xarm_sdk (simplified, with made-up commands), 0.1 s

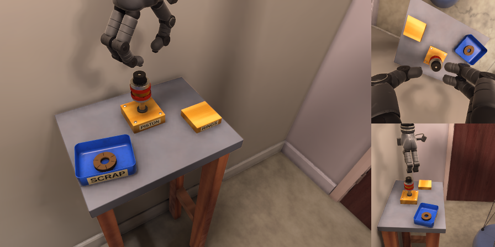R 826 -29 186, 0 0 -100, -10 99 0, 45, tips 0 -34 159, 15 33 161, -15 33 160. Camera 428 280 476, 47 -54 -70, -72 -69 5
arm.set_servo_cartesian([826.5, -29.2, 185.9, -179.9, -0.2, -174.2])
arm.set_gripper_position(250)
arm.move_thumb(0.0, -34.5, 158.9)
arm.move_index(15.2, 32.8, 160.6)
arm.move_middle(-15.2, 32.7, 160.3)

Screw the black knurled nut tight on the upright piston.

arm.set_servo_cartesian([803.0, -54.3, 203.2, -179.8, -0.4, -174.1])
arm.set_gripper_position(251)
arm.move_thumb(0.0, -35.0, 159.3)
arm.move_index(15.2, 32.9, 160.5)
arm.move_middle(-15.2, 33.4, 160.2)
